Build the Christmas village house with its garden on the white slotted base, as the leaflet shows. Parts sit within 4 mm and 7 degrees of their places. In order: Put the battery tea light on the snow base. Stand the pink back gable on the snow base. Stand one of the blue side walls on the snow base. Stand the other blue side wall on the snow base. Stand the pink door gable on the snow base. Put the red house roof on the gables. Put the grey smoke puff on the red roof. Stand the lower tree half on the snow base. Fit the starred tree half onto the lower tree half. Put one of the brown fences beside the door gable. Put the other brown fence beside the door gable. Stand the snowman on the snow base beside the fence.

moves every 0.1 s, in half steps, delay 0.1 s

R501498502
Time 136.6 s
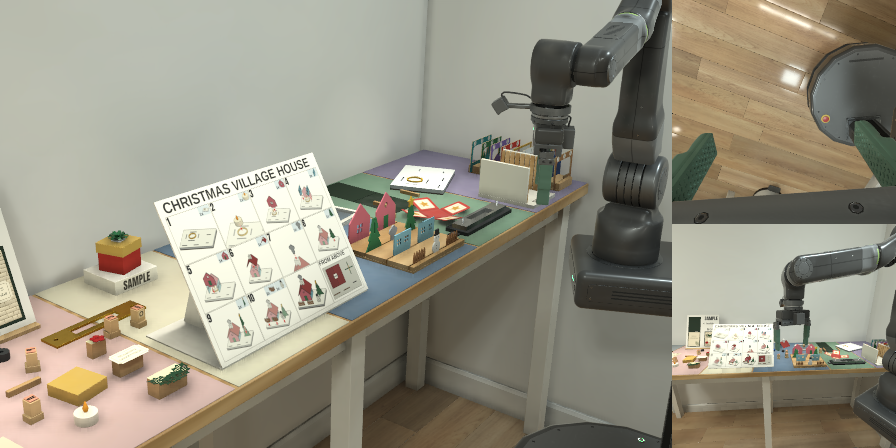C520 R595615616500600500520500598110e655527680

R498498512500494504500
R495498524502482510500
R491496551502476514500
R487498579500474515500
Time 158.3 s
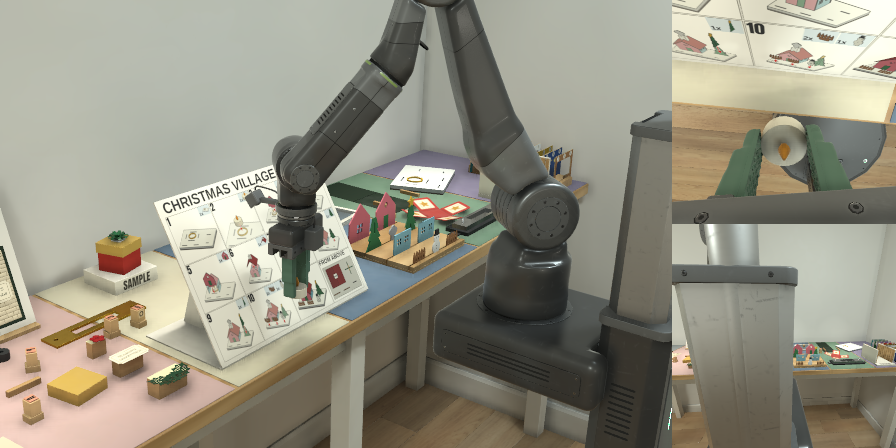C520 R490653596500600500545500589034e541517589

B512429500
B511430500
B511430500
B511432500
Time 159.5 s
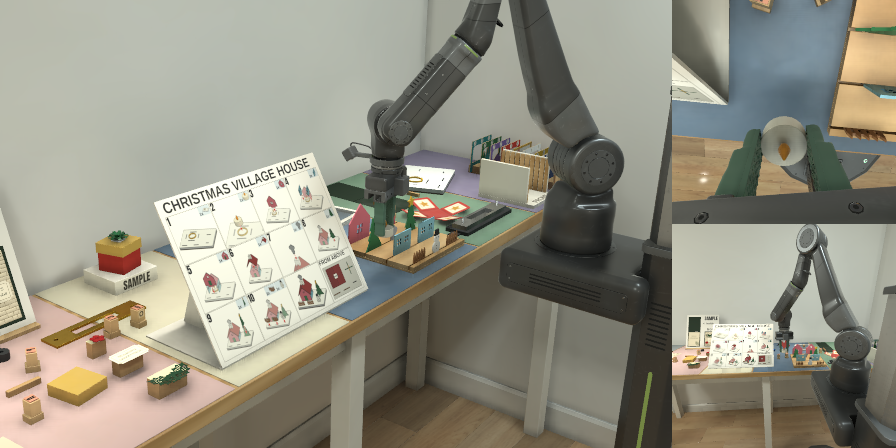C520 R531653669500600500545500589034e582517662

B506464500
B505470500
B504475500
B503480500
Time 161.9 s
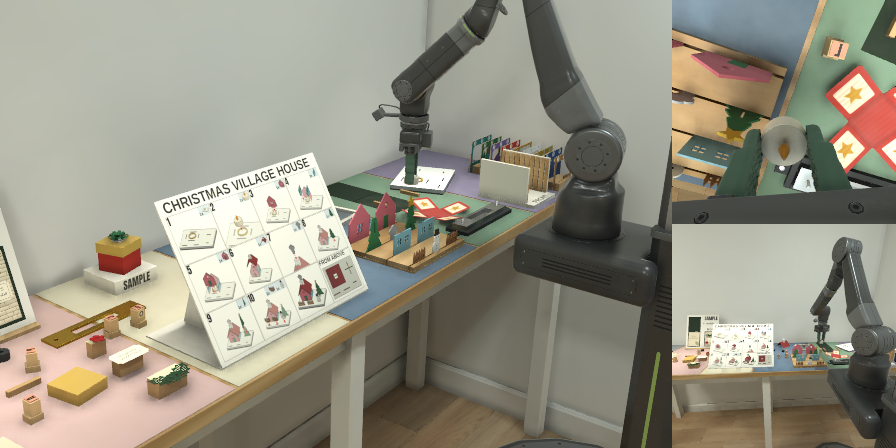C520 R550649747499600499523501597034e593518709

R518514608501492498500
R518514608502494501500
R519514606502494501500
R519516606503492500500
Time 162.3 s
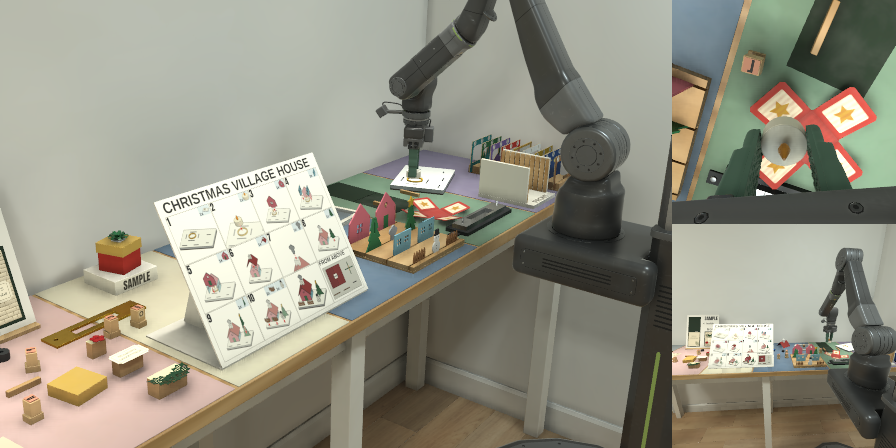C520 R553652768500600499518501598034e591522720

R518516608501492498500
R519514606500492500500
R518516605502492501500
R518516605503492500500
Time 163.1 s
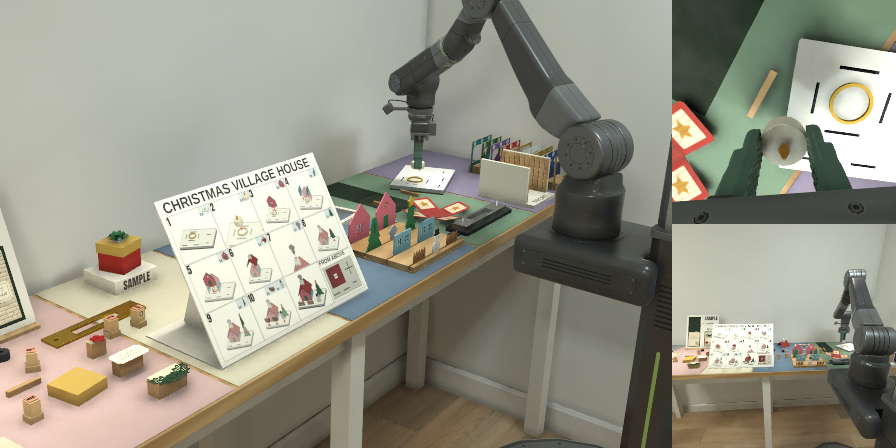C520 R561661819500600499504501600034e590544753

R515526584503486500500
R510528553503488500500
R504526522502492501500
R500516506
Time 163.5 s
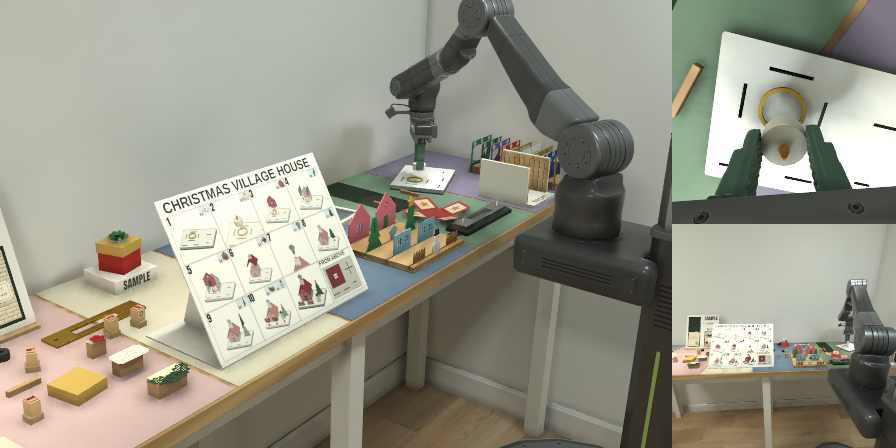C520 R563667831500600500495500600034e590552761

R500504500500498500500
hold
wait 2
R501498496
R498498493
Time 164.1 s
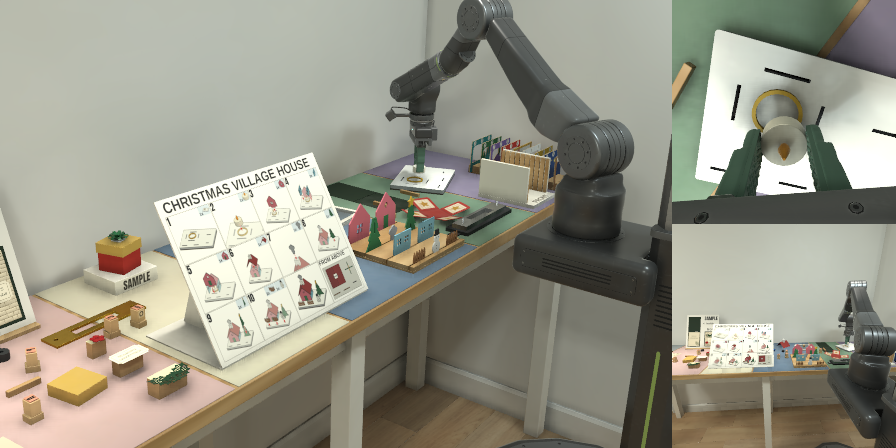C520 R563668832500600500494500600034e590554762

hold
R498498496
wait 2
R492506493501500498500
R487516491
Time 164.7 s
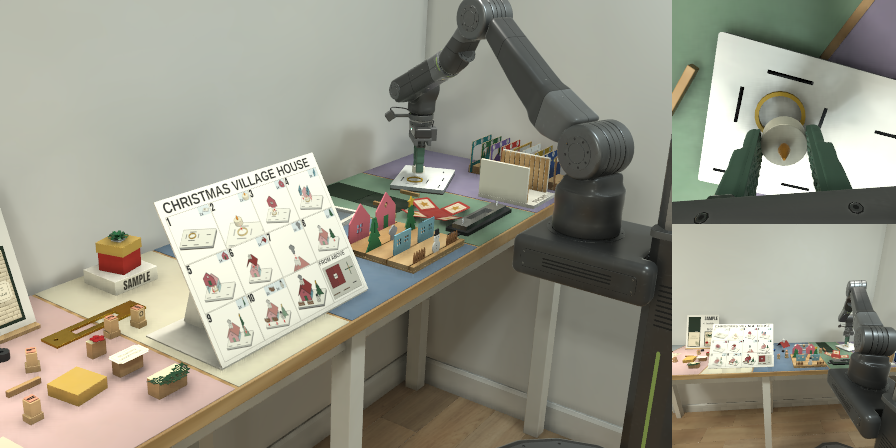C520 R563668831500600500494500600034e589554762

R488520492
R495518496
R500514497
R501508498
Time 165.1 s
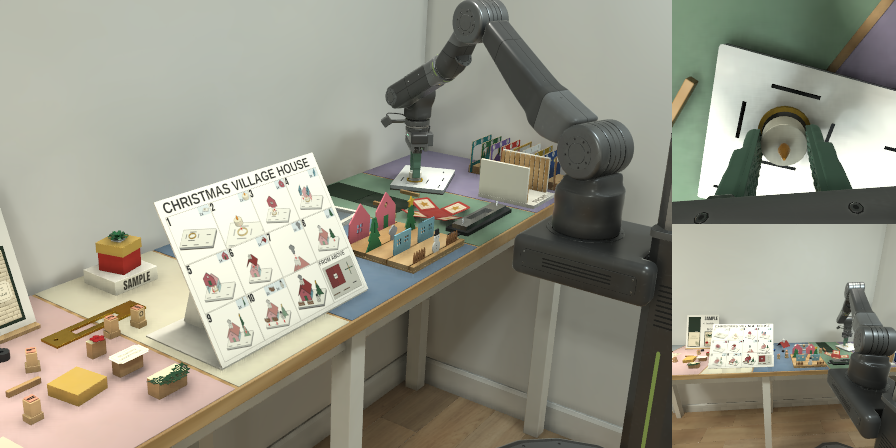C520 R561673830501600500494500600034e587557763

R501502498
hold
hold
R500498497500500500514
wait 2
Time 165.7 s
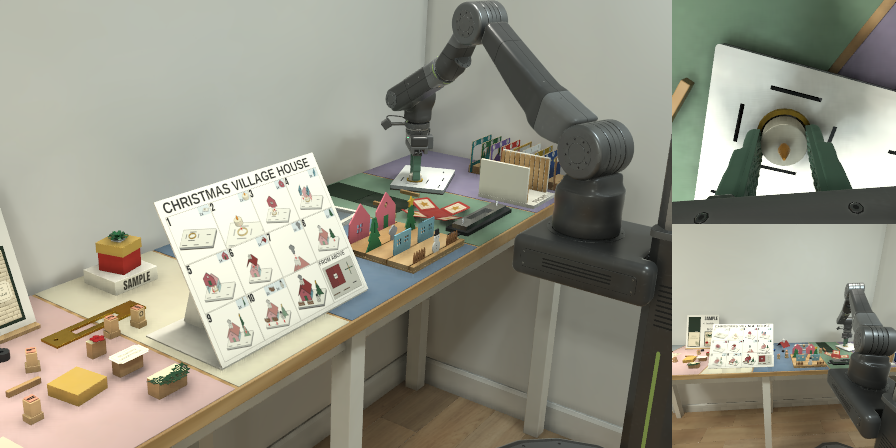C520 R561674830500600500494500600034e587557763

hold
hold
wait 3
R501478498
R500458497
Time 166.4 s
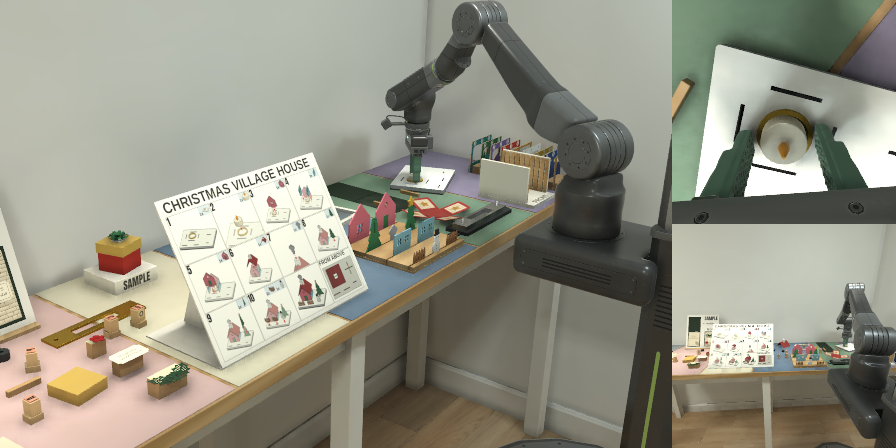C520 R561674830501600500494500600048e588556763

R501448493502496501500
R498450487502490501500
R489458464500482500500
R480468438498478499497
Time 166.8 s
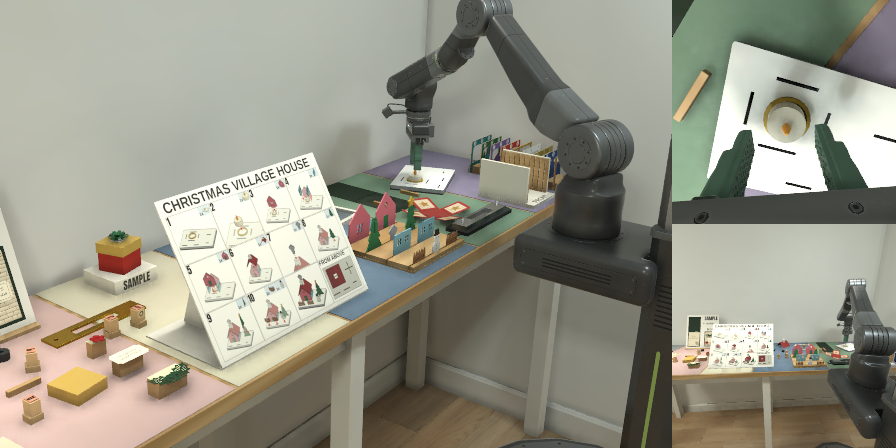C520 R560663829500600501489499599048e589549758

R473474415500478500500
R469476404500480500500
R467478397500482500500
R467482397500482500497
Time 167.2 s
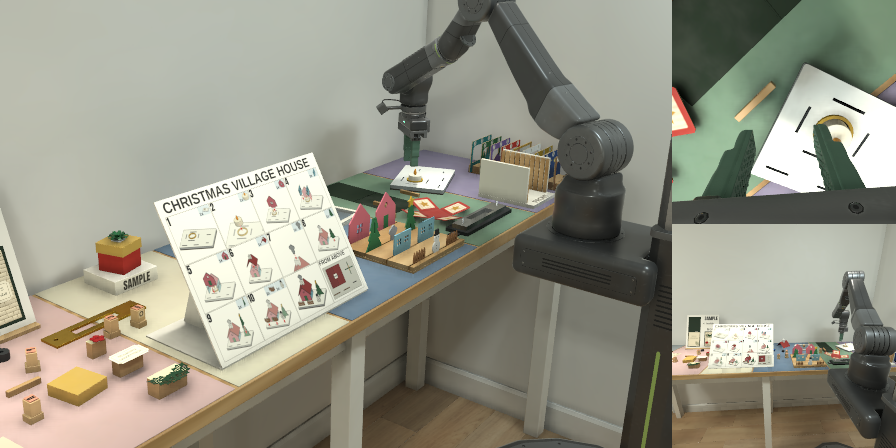C520 R555658813500600501474499597045e588541748

R467484397500484500500
R467484397498486499500
R467484397498486499500
R469486399499486502496
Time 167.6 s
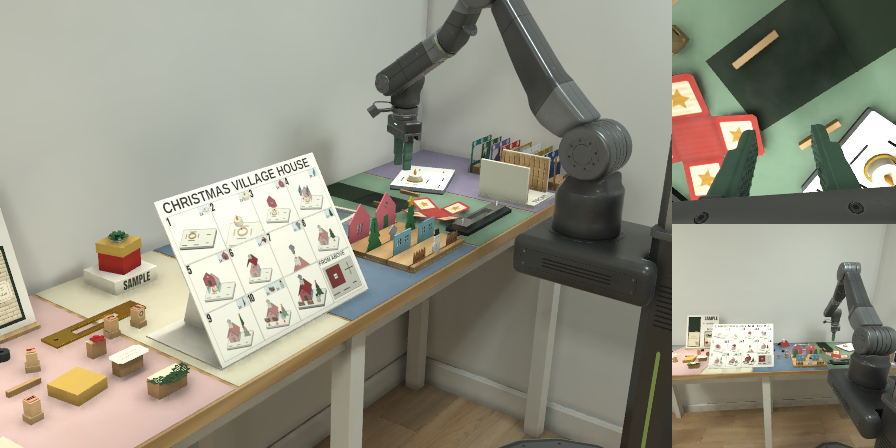C520 R546654787501600501461500592042e585531731

R469486399499486502500
R469484399500486500500
R467484397500486500500
R467486397499486502500
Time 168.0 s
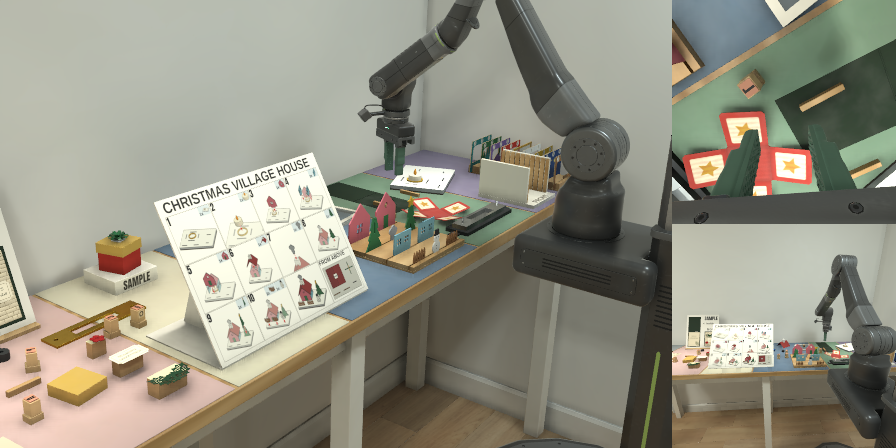C520 R539651765500600501452499587038e584526717

R469486399499488502500
R469488399498486499500
R469488399498486499500
R469490399499486502500
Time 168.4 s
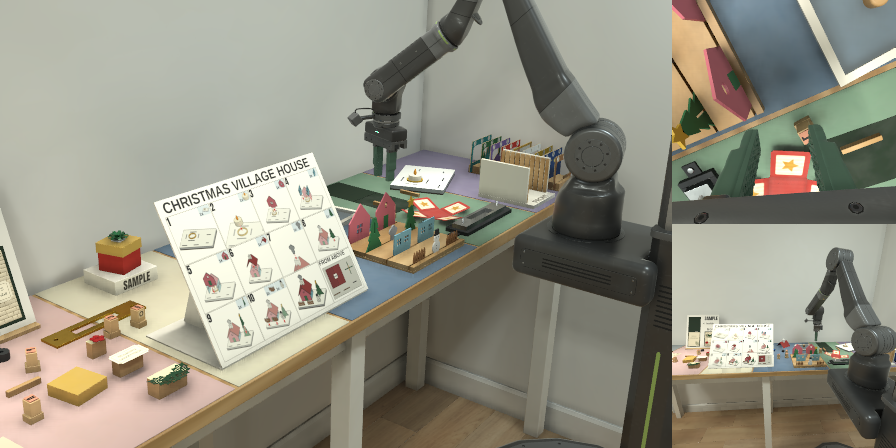C520 R531649742501600501443500582038e584523705

R469492399499484502500
R469494399499482502500
R469494402497478500500
R472494407498476499500
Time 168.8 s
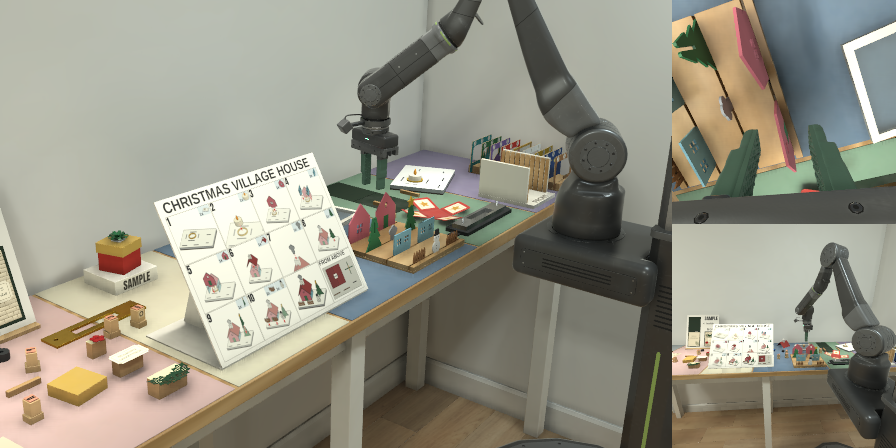C520 R524647720500600501432499574038e583522694

R479498432500478500500
R489502461499480502500
R496500486499488502500
hold
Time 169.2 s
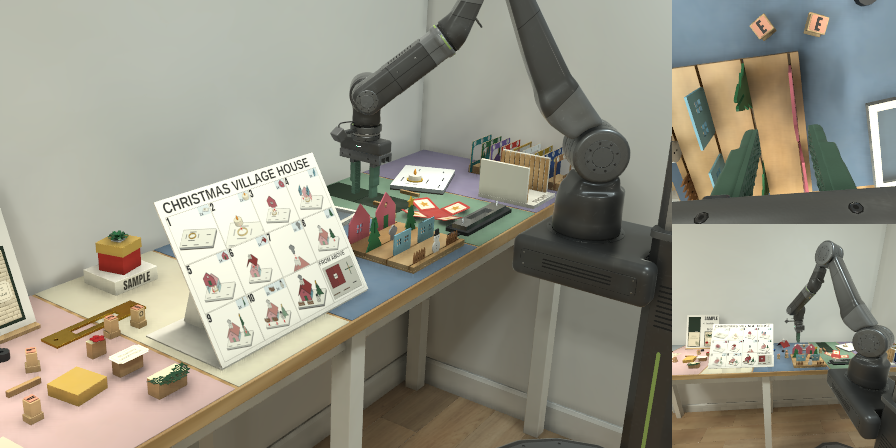C520 R520647708500600500422500563038e581522689

R503498500
hold
hold
hold
R505498504
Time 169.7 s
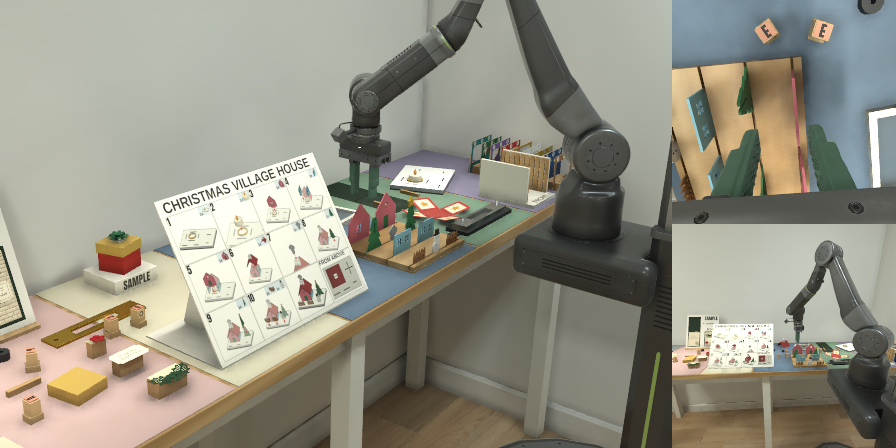C520 R519647707500600500421500562038e581522689

R506500505
R505500504
hold
hold
R493516508500498500500
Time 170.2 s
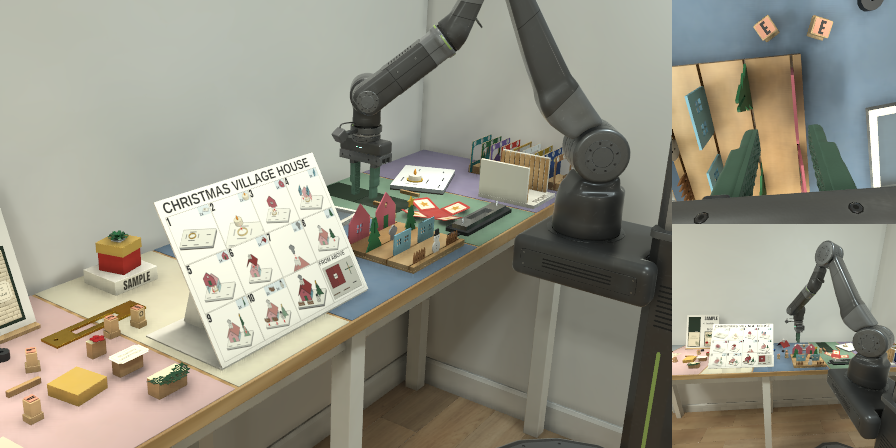C520 R520648708500600500421500562038e581522689

R487536515500498500487
R490556512
R498562506500498500480
R503550503
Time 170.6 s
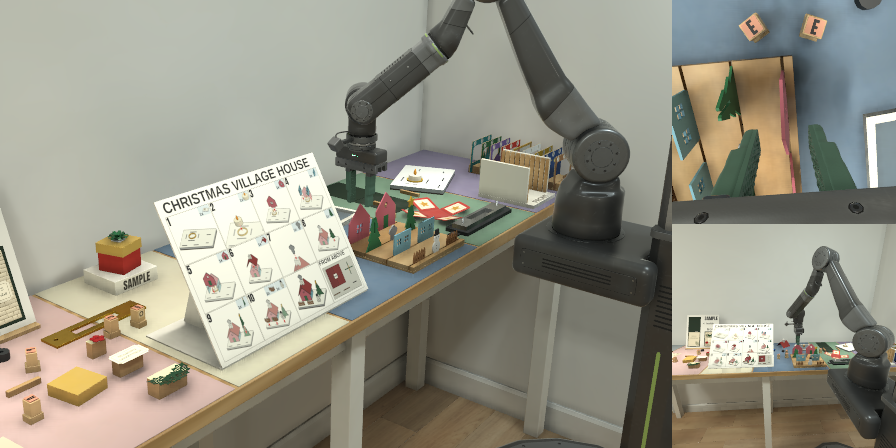C520 R517657710500600500421500561020e573528691

R502532501
R503518500
R503510500
hold
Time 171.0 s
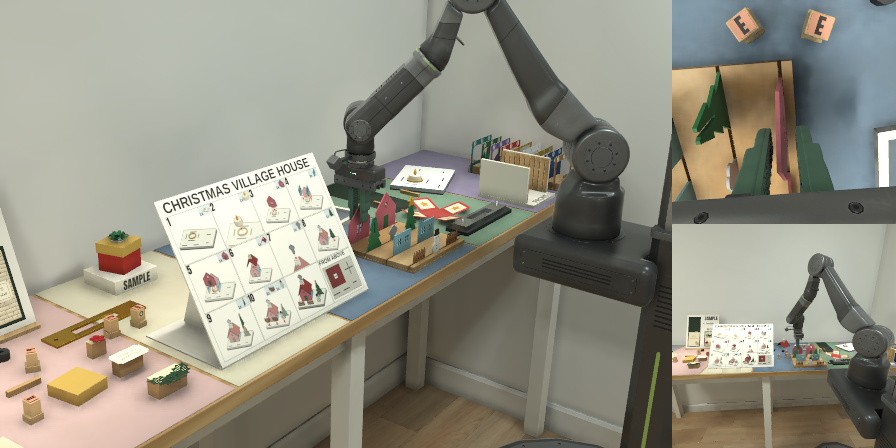C520 R517664710500600500420500560018e569531691

R503500500500500500497
R503498500500500500482
hold
hold
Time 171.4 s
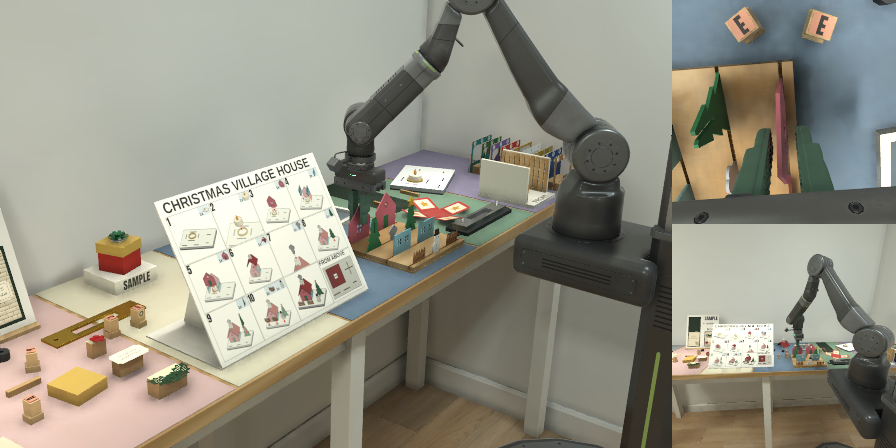C520 R517664710500600500420500560012e569531691

hold
hold
hold
R504478501
R503454503
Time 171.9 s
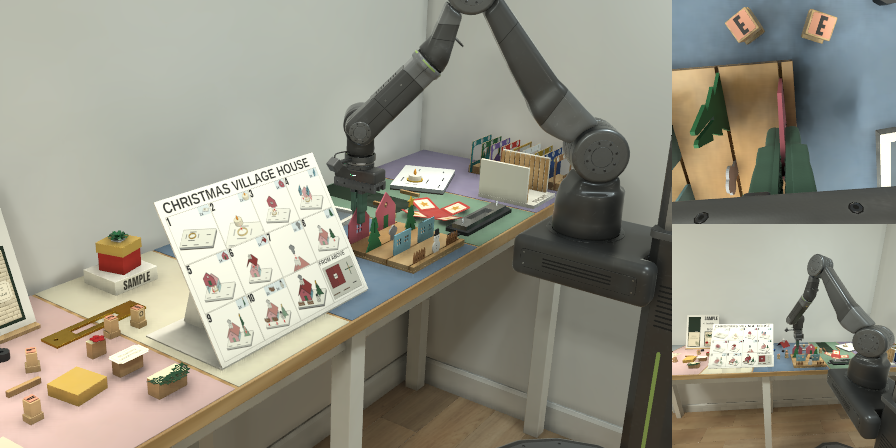C520 R517664710501600500420500560002e570531691

R506436511500496503500
R510428525500494503500
R516436543502492501500
R518452558502492501500
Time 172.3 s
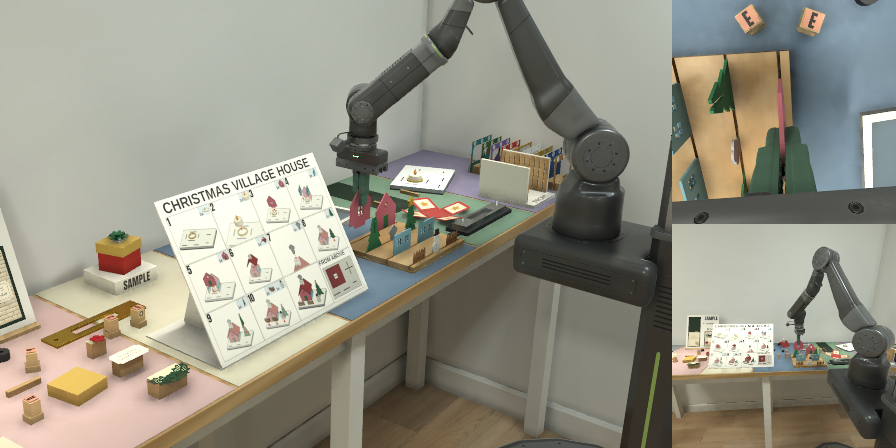C520 R518650714499600500418499558002e580523693

R524470579502492501500
R530484594503492503500
R531494601503492503500
R533500603503494503500
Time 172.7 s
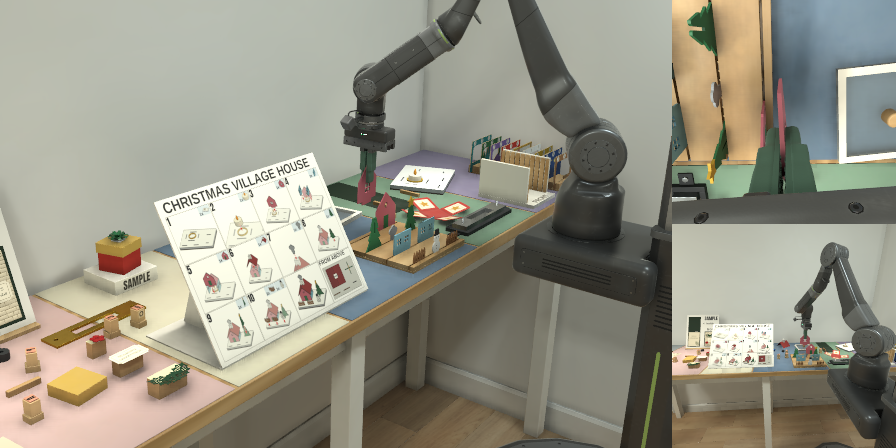C520 R524645732497600502415497552002e584521702

R533502605502494501500
R533502605502494501500
R533502603503494503500
R534504601503494503500
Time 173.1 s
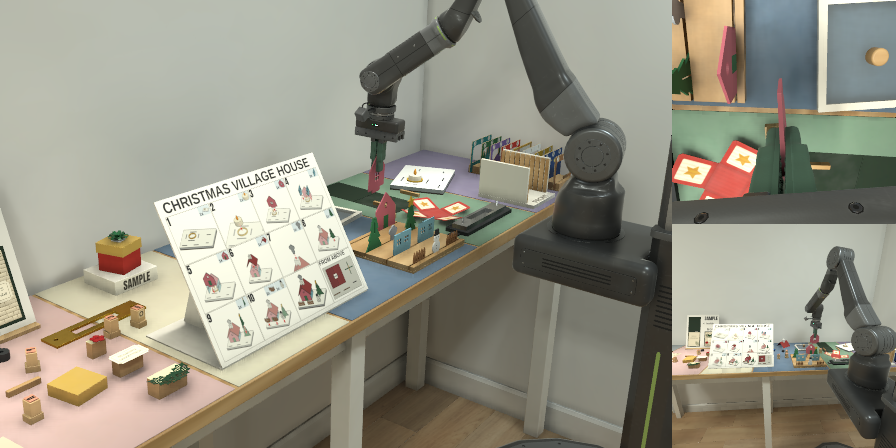C520 R530645753496600502413496549002e585523711

R533504603502494501500
R532504604502494501500
R533502603502494501500
R533502603503494503500
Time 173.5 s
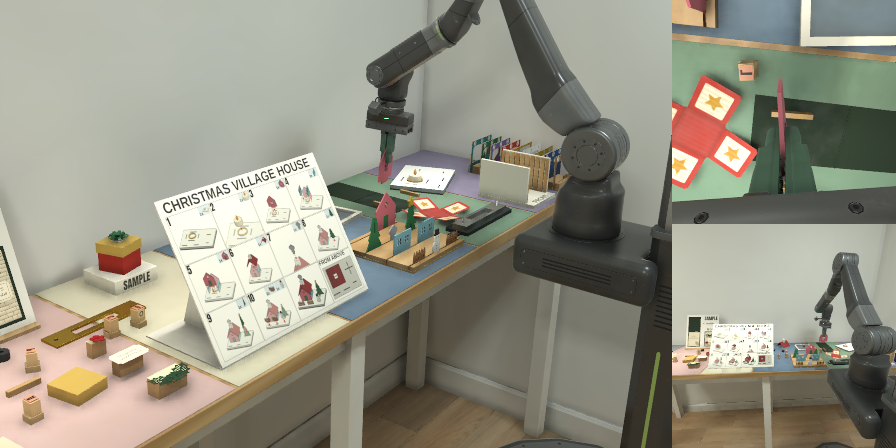C520 R537646778494600502410494544002e587527726

R533504603503494503500
R531506601502494501500
R531508601500494503500
R531510601502494504500
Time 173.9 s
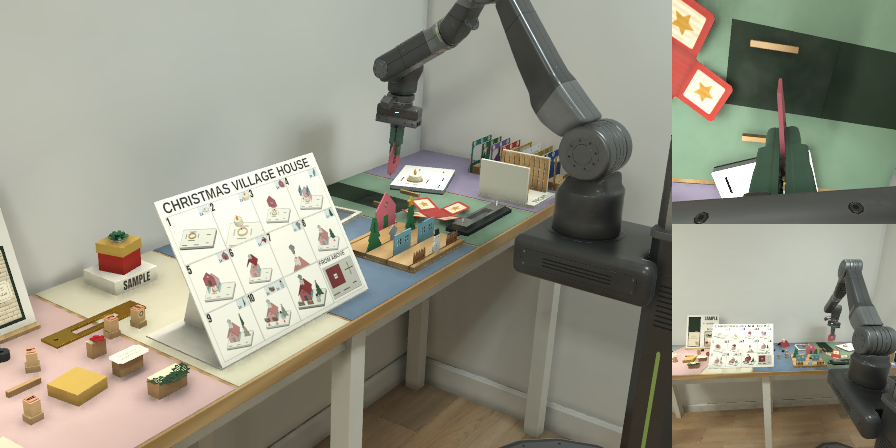C520 R543647799493600503409492540002e588532736

R531516601503494503500
R530522597502492501500
R526530589503490503500
R524536576502490504500
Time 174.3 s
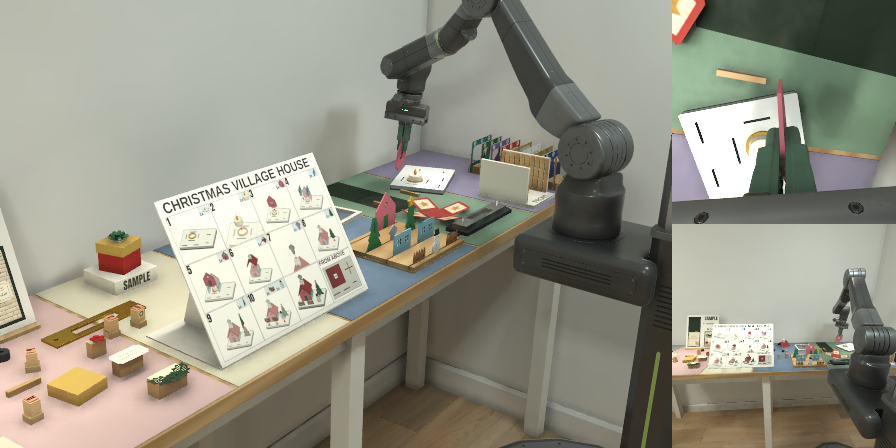C520 R551652824491600503406490534002e590544754

R516536548502492504500
R509530521503494503500
R502516501
R500504497
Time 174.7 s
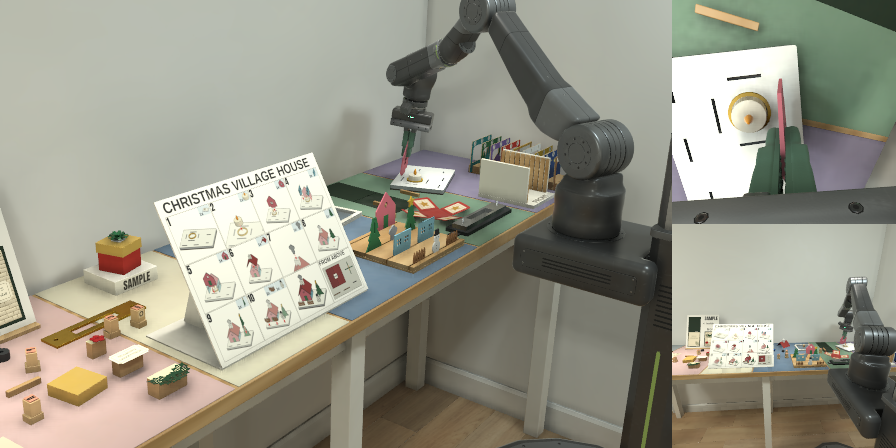C520 R554660833488599503405488528002e590550759

hold
hold
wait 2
R500496494
R498496493
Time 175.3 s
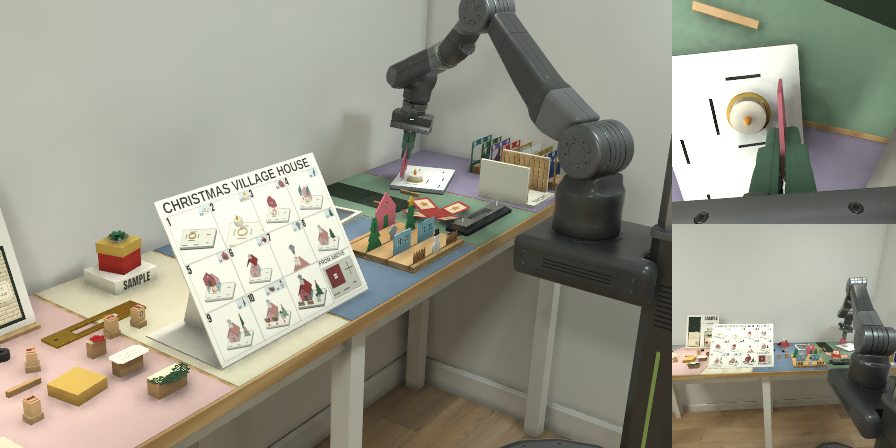C520 R554660833488599504405488528002e590550759

hold
hold
hold
R500508497
R500516497
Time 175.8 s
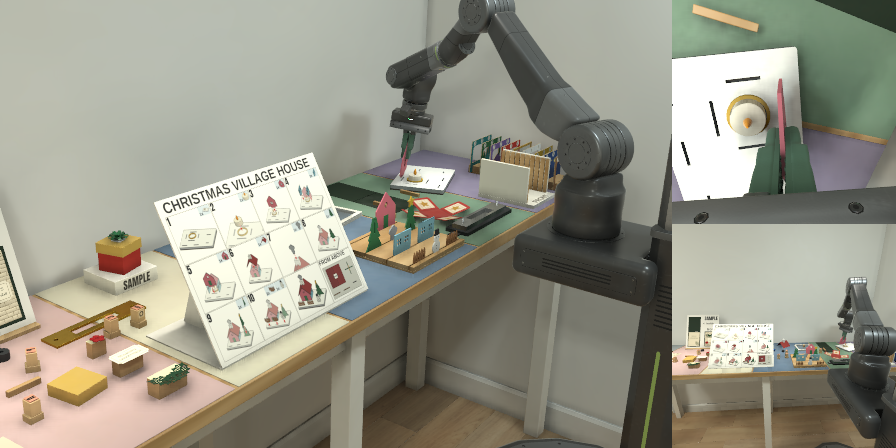C520 R553661833488599504405488528002e590550759

R500514497
R501506496
R507504495501500498500
R508504494498500496500
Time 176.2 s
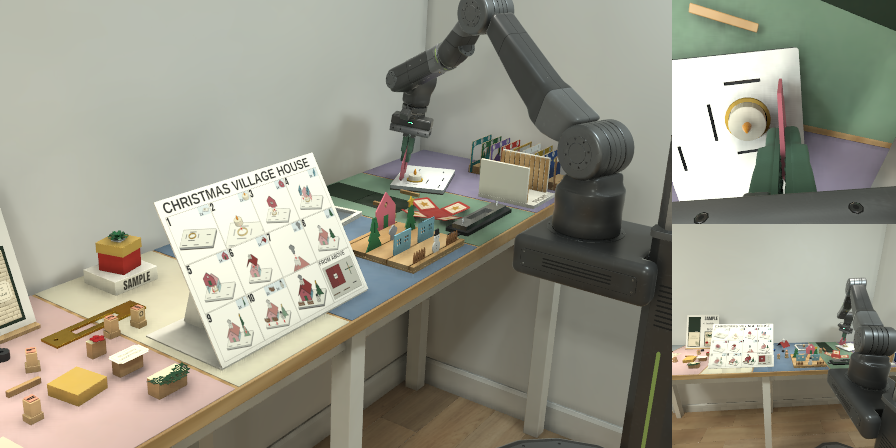C520 R553662833488599504405487528002e590551760

R503506497496500489500
R496506499495500485500
R493510499496500483500
R492508501498500487500
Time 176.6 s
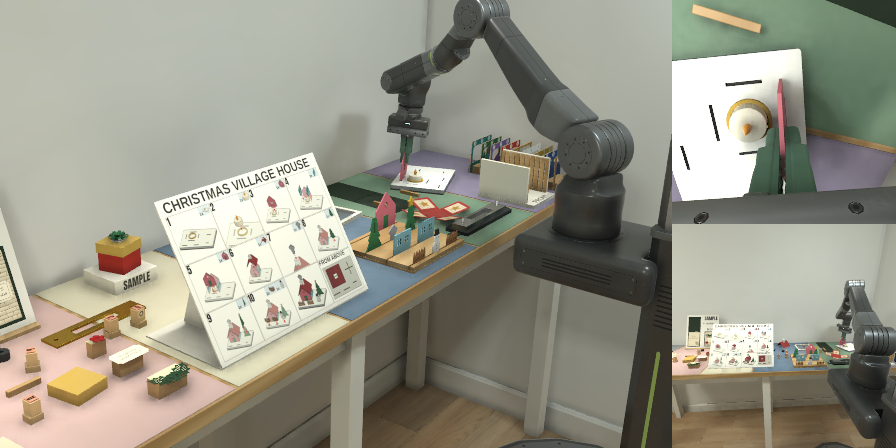C520 R553663833496600502404495529002e588553760

R494504500498500493500
hold
hold
hold
hold
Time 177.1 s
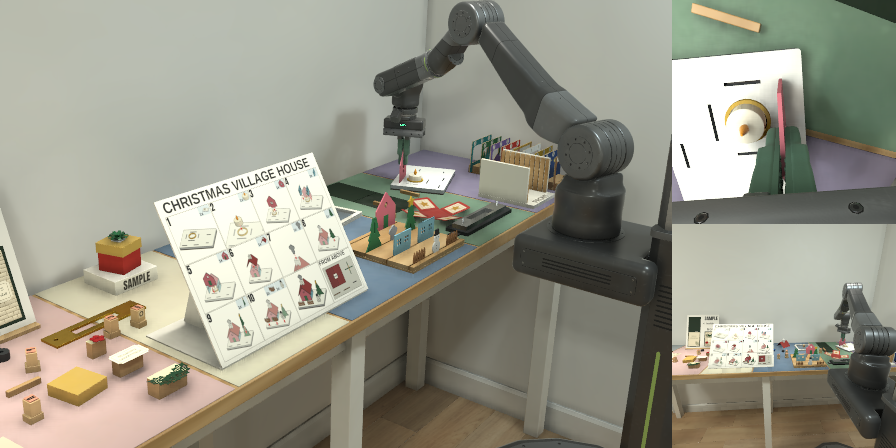C520 R552664833501600500404501529002e585557761

R500500497502500501514
hold
hold
hold
hold
